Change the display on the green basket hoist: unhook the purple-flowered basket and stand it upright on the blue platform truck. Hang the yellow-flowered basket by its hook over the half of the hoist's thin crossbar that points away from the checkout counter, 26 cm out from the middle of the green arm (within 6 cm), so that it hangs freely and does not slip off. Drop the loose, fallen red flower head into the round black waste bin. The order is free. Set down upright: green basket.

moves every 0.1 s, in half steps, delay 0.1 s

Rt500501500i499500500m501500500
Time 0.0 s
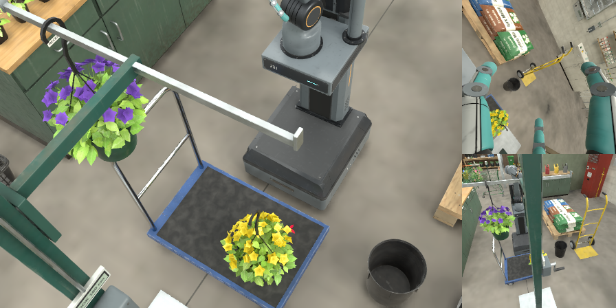C556 R515746541578555471489467406142t500418647i571541647m429541647e521729612

R492510493501502503500t500512500i490494500m510494500
R484528484503504511500
R471550467503508518500t500511500i491495500m509495500
R458568450504512525500t500507499i491495499m509495499
R447576432502518529500t500506500i491495500m509495500
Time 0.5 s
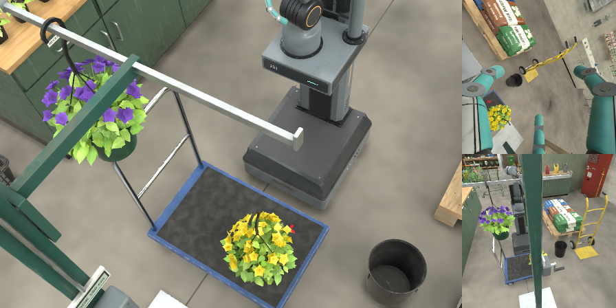C556 R511753537572562470489467406120t500432647i559534647m441534647e519729610

R442576417499526530500t500505500i491495500m509495500
R439568406495532527500t500506500i490494500m510494500
R437560398492538525500t500507500i490494500m510494500
R436550395489542523500t500508500i490494500m510494500
R437540394486544520500t500508500i490494500m510494500
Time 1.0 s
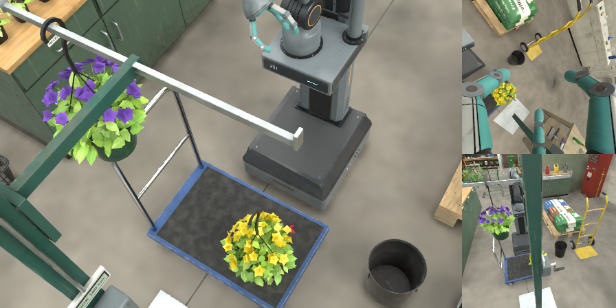C556 R497768517551573455476462411091t500442647i544526647m456526647e515729605

R440530397482546515500t500508500i490494500m510494500
R440522400482546510500t500508500i490494500m510494500
R442514406480548507500t500508500i489494500m511494500
R443508411480548507500t500511500i495497500m505497500
R445504417479548504500t500512500i495497500m505497500
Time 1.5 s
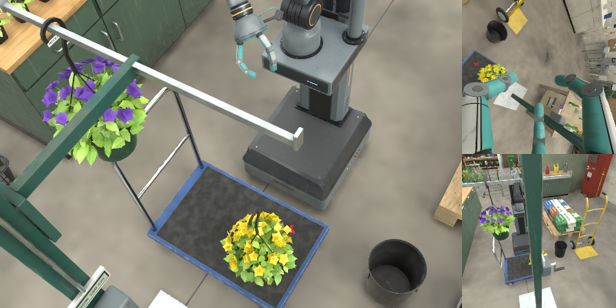C556 R484773495527570434452450428061t500454647i531518647m469518647e513729601

R446498422478546501500t500512500i497498500m503498500
R445496428478546499500t500503499i494497498m506497498
R446492434476544497500t500513496i480489492m519489492
R447490441476544497500t500505499i494497498m506497498
R448488446474544496500t500514497i487493495m513493495
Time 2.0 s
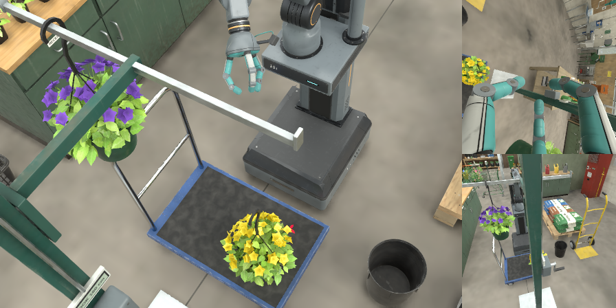C556 R473772479503558419433441455030t500471644i517510643m483510642e511730597

R448486451475544495500t500498502i510506504m490506504
R449486456474544494500
R450484463474544494500
R451484469474542494500
R450484475474542494500
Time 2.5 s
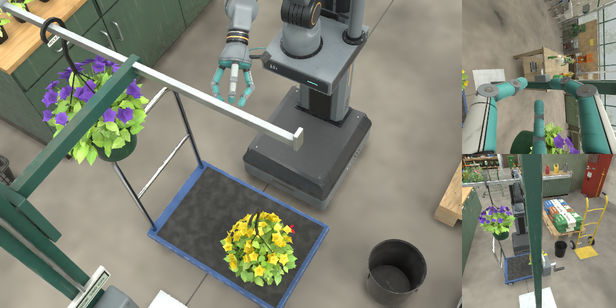C556 R461769469479543412421440489045t500469646i526515646m473516646e511731593

R449484480472542493500
R451484485473542491500i501500500
R454484492472540493500
R455484497472540493500
R458482501471540494500
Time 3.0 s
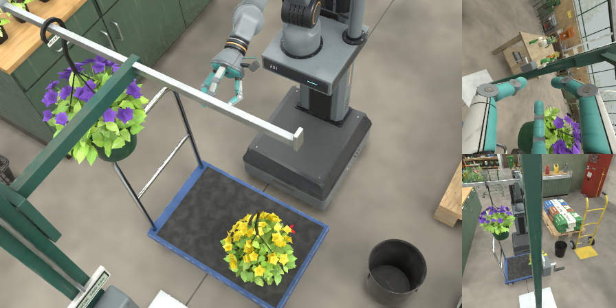C556 R450766466455529415420446525047t500469646i527516646m473516646e510732589

R460482505470538496500
R461484512470538496500
R462486517469538498500
R466486522469540498500
R469486526469540501500
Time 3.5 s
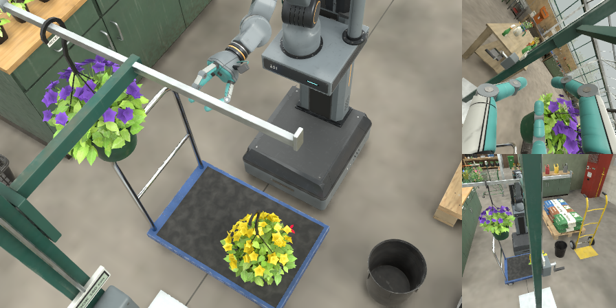C556 R441762469433512426429458557047t500469646i527516646m473516646e510733585

R473484530469538501500
R476486537468538502500
R483484541467538504500
R488484544468538507500
R493482547468536511500
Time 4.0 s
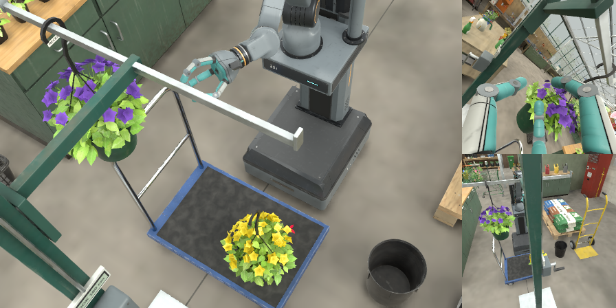C556 R436759477416497446449473582047t500469646i527516646m473516646e511734581

R500480551469536514500
R508480553468534516500
R519476555468534518500
R526474555470532524500
R534474552472530528500
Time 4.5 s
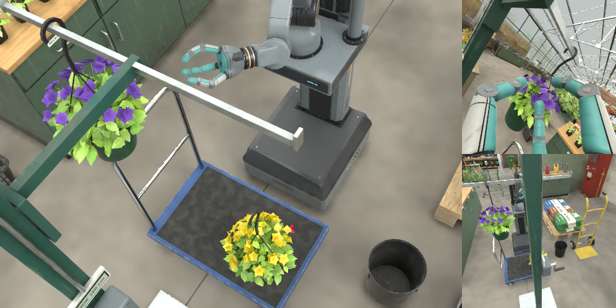C556 R438754488407477471473489596047t500469646i527516646m473516646e512735576

R542474548476526530500
R542474539480520526500
R537478528485516521500
R524484519491510516500
hold
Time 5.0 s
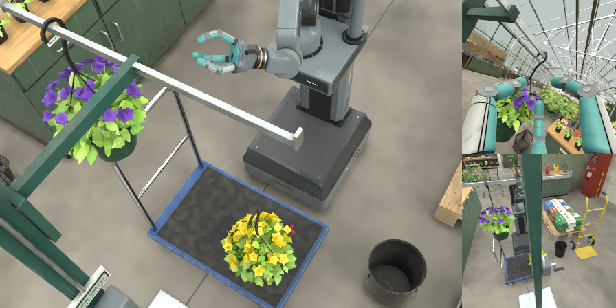C556 R446749496410458488488499599047t500469646i527516646m473516646e514737572

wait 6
R498498503
hold
hold
hold
R477496500t500501500i499500500m501499500
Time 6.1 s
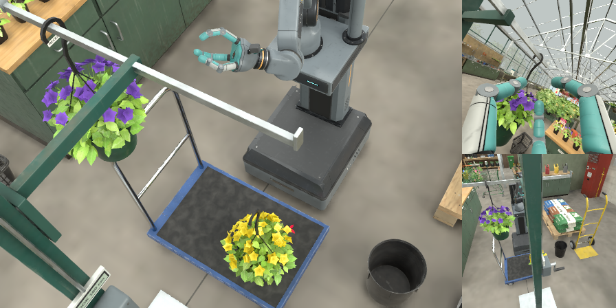C556 R447748497411456489488500599047t500469646i527516646m473516646e514737571

R453492498t500504499i494497499m505497499
R419490496t500501500i499500500m500499500
R397488493t500504499i495497499m505497499
R381488493500500500500t500499501i502501501m498501501
R372486492
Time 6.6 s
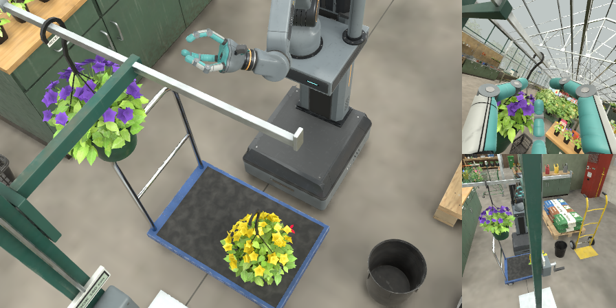C556 R433747496411456490489500599040t500472646i524514646m476514646e507739569

R370486493500500500500
R368484492t500499500m499501500
R368486492
R368484492
R368486492
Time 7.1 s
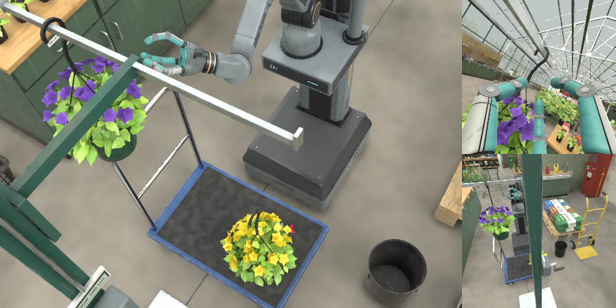C556 R406744494411456491490500599044t500470647i526515647m474515647e494744564

R371486491
R381486493
R396488495
R421490496
R444492497
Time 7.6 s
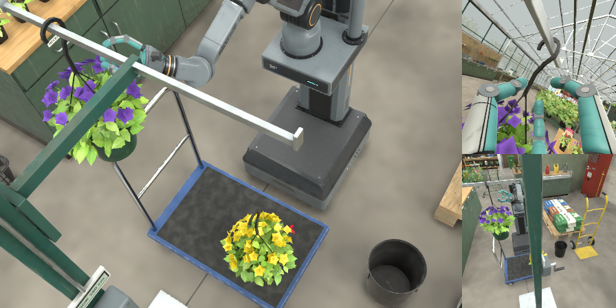C556 R380741492411456491490500599044t500470647i526515647m474515647e481753559

R469494498
hold
R497498501
hold
hold
hold
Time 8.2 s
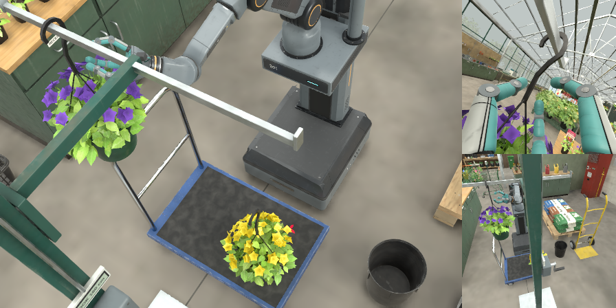C556 R375741491411456490489500599044t500470647i526515647m474515647e479755558

R501498503
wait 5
R502498504
hold
hold
hold
hold
R482498499t500503499i495497498m504498499
R464498495t500512496i484491493m515491494
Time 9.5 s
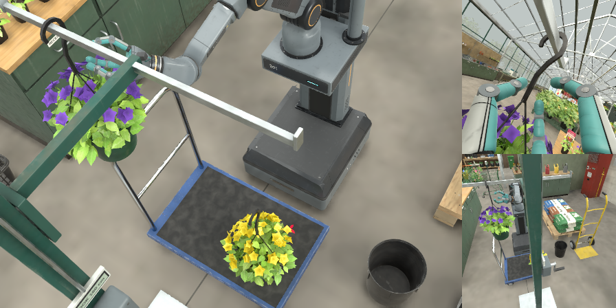C556 R375741491411456490489500599044t500470647i526515647m474515646e479755558

R445498491t500504499i494496498m505497498
R441498491t500513495i484491493m515491493
R448498493t500500501i501500502m500500501
R458498496t500507498i492495497m509495497
R475498499t500493504i511506505m491505505
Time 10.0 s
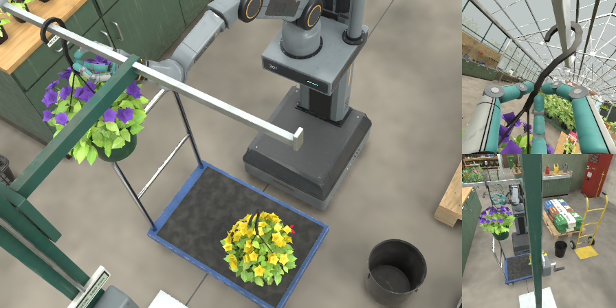C556 R363741489411456490489500599017t500480644i513507643m487508642e471763555

Rm491505504
Rt500493503i510506504m487506505
Rm494503502
Rm498501501
hold
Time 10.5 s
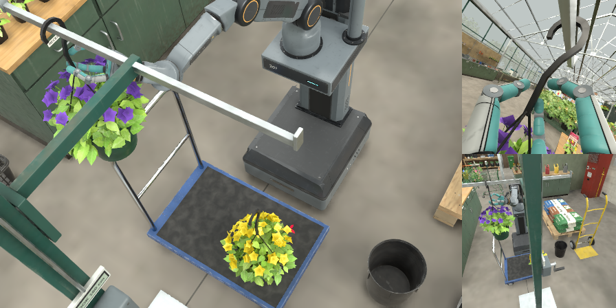C556 R362741489411456490489500599036t500475647i522512646m477513647e470764554

Rm501500500
hold
hold
Rt500505500i496498500m505497500
hold
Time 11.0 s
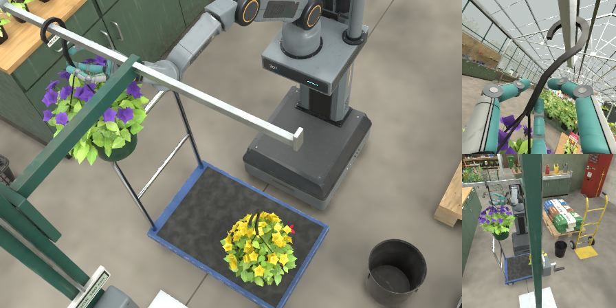C556 R362741489411456490489500599034t500475647i522512646m478513647e470764554

Rt500505500i496498500m505497500
Rt500506500i496498500m505497500
Rt500505500i496498500m505497500
Rt500505500i496498500m505497500
Rt500505500i496497500m505497499
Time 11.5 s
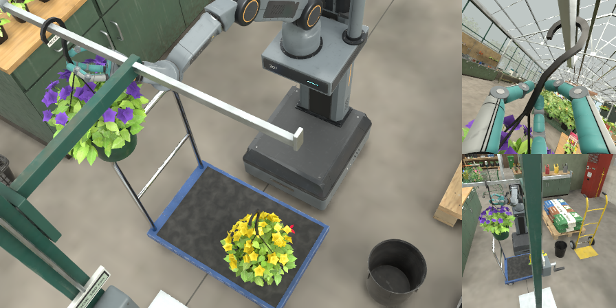C556 R362741489411456490489500599018t500484647i516509647m486509647e470764554

Rt500505500i496497500m505497499
Rt500505500i496497500m503498500
Rt500501500i495498500m500499500
Rt500506497i493496496m508495496
Rt500518489i479488485m523486483
